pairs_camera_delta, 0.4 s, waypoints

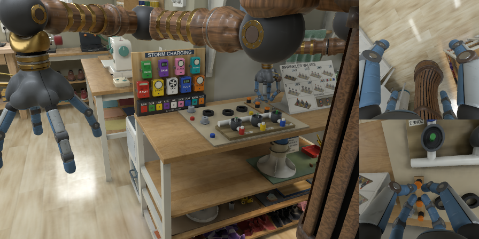R 499 -122 1560, 14 89 44, -88 -9 46, 23, tips 0 -21 179, 22 0 179, 0 21 179, -22 0 179. L -294 59 630, 0 91 41, -65 -31 69, 195, tips 0 110 179, 110 0 179, 0 -110 179, -110 0 179. Camera 639, 0 -91 -41

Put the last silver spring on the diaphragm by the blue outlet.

R: position x=+75 y=+13 z=+93 rotation rx=+1.9 ry=-2.1 rz=-5.6 thumb thumb_x=+0 thumb_y=+0 thumb_z=+0 index index_x=+0 index_y=+0 index_z=+0 middle middle_x=+0 middle_y=+0 middle_z=+0 ring ring_x=+1 ring_y=+0 ring_z=+1 | L: position x=+0 y=+0 z=+0
